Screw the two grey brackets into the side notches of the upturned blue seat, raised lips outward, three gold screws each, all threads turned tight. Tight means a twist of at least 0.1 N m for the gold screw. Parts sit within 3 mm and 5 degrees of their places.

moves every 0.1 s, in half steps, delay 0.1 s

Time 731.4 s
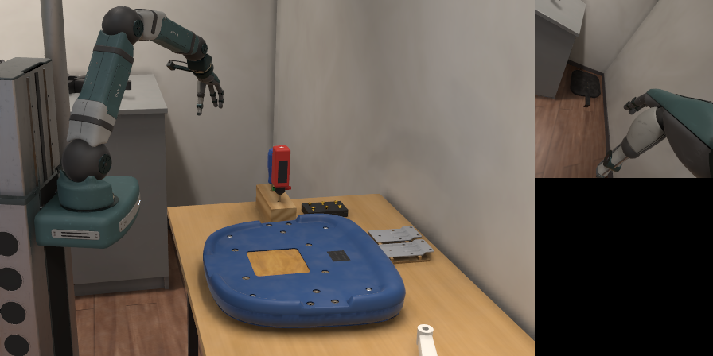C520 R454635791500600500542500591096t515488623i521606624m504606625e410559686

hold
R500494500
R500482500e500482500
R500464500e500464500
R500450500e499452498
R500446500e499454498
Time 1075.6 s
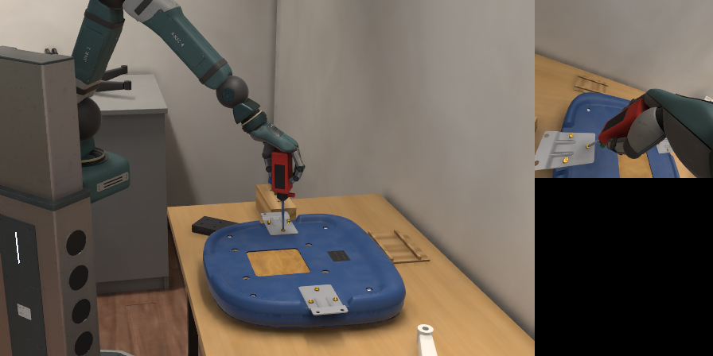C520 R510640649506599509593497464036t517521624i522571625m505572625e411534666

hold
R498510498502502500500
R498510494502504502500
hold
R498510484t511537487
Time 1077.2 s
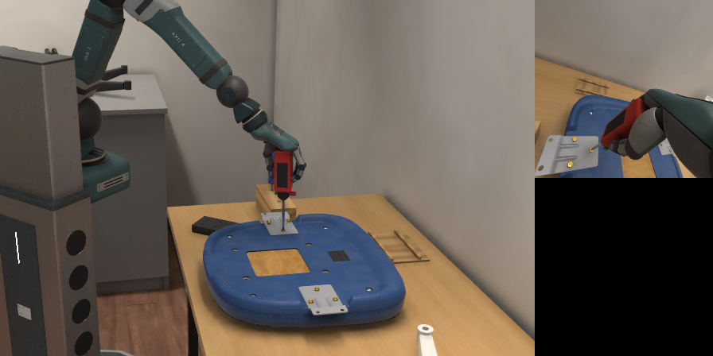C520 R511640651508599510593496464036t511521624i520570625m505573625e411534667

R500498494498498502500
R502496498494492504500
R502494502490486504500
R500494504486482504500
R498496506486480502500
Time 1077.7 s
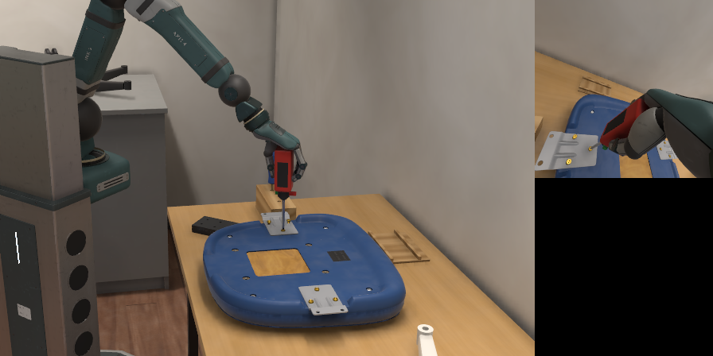C520 R511640652505600505596497473036t515521624i519570625m504572625e412534667

R496496508484478502500
R496496510484478502500
R498496510486478504500m501487496
R498496512486478504500t506539486
R496496512486478502500t503538486
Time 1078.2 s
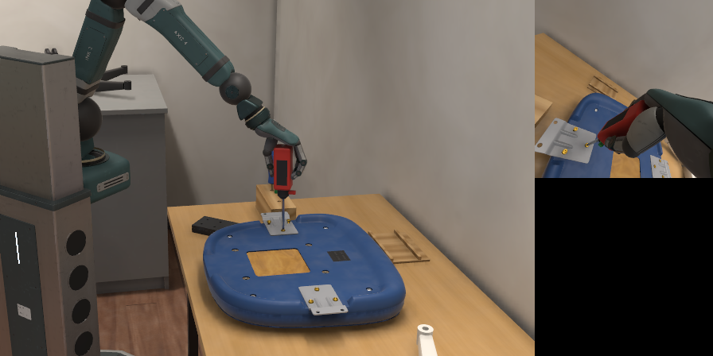C520 R511640654502600492600497494035t522521624i518571625m504570625e411534668

R496494512486480502500
R496494512488482502500t499537486
R498490508
R500490504498496502500t496537487m501490496
hold
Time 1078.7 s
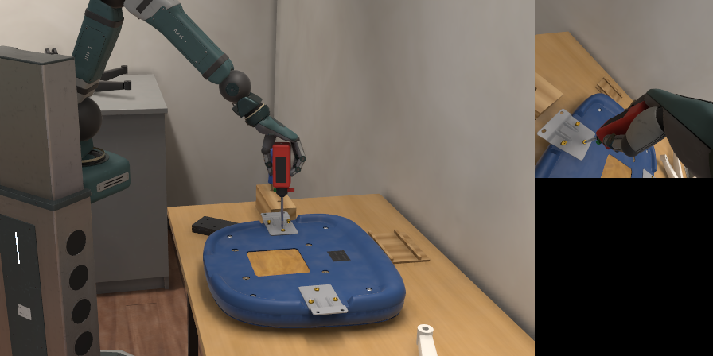C520 R510638656503598482600498508034t525521624i518571625m504569625e410533669

R500496502t495537486
hold
Rt495537486
R498494500502502500500
R490486506510512498500
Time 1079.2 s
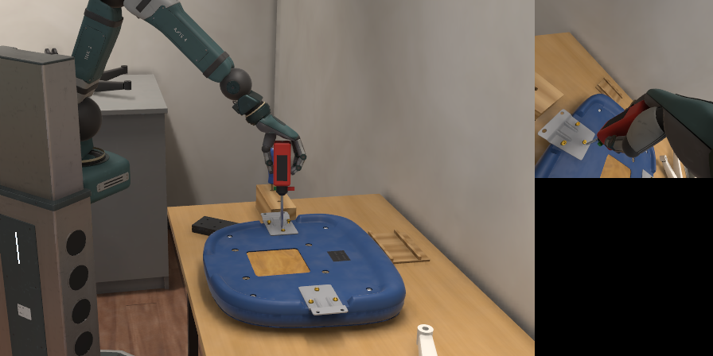C520 R510638656503598483600499508035t520521624i518571625m504570625e410533669

R480478510516520498500
R474482514520524498500
R474490514520524498500
R480496512516520498500t499538486i502473490m501487495
R486496508512514498500
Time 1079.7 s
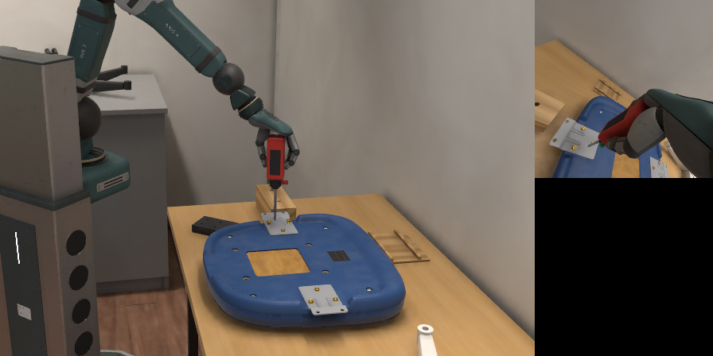C520 R505635659503600495600497492035t518521624i518571625m504571625e404531670

R492498504
hold
hold
R494500506502502500500
R490504510504504498500
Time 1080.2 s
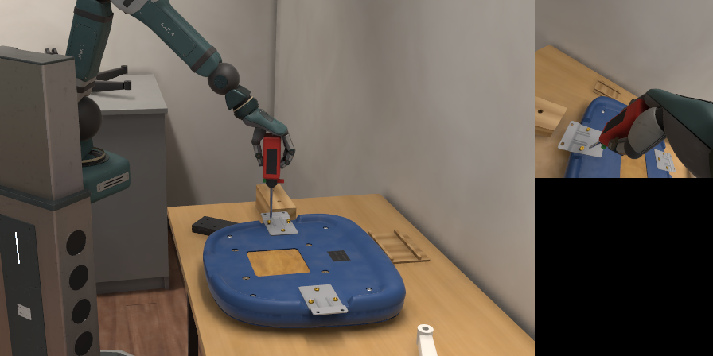C520 R503635660503600500599497486036t514521624i522571625m505572625e402531670

R492506510
R496508508502502500500
R498506504
hold
hold
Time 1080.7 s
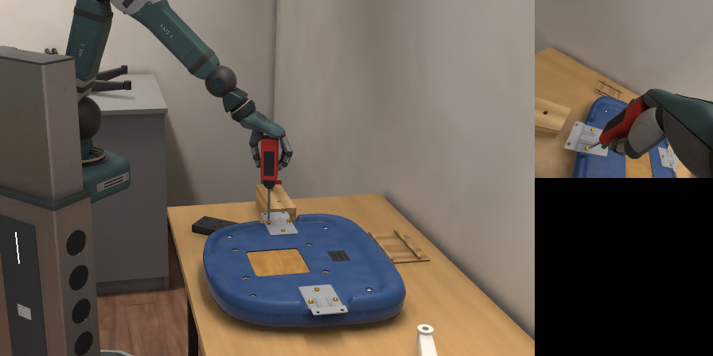C520 R502637662504600503599497484036t514521624i522571625m505572625e402531670

Rt504537487
hold
R500496502502502500500
R502496504504504498500
hold
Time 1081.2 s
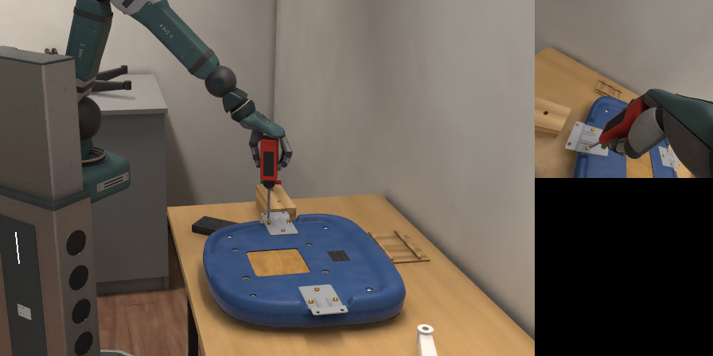C520 R502637662504600504598497483036t514521624i522570625m505572625e402531670

hold
hold
R498498500
R498498500498498500500t505538487
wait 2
R500498500498498502500
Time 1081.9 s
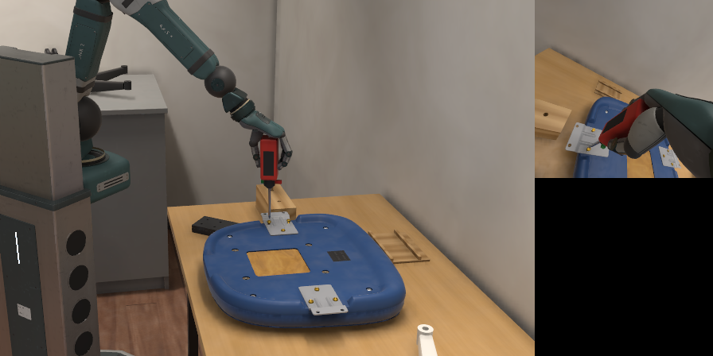C520 R502637663505600504598496483036t515520624i522570625m505572625e402531670

R500498500498496502500
R500500500
R498504500
R498506500
R500506500
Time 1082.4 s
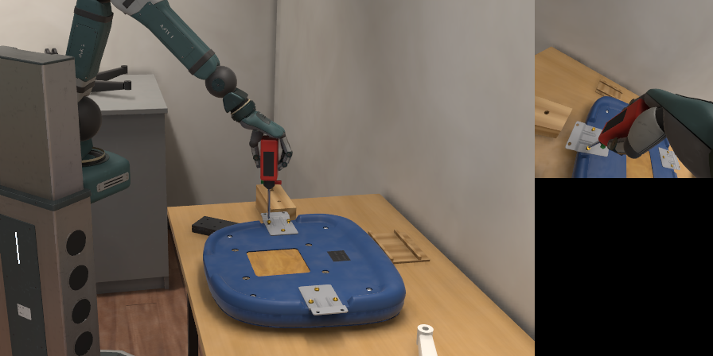C520 R502637663504600502599497484036t516520624i522570625m505572625e403531670

R500504500
hold
hold
R506488494500500500500
R510476488500502500500
